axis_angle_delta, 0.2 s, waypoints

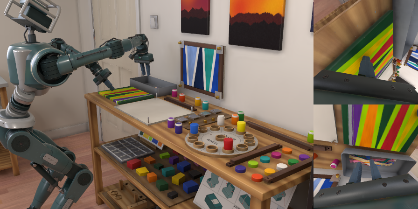R 639 -86 132, 19 7 -98, -37 93 -1, 24. L 484 72 30, 44 -47 -77, 53 -56 64, 0. Base. Camera -380 -1786 541, 52 81 -29, 84 -55 -3

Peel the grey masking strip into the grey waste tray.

right position: -4.1 -2.3 -0.6; rotation: -0.46 -0.01 0.89 12.4
left position: 0.0 0.0 -0.6; rotation: 0.39 0.91 0.09 0.6
base: 0.0 0.0 0.0
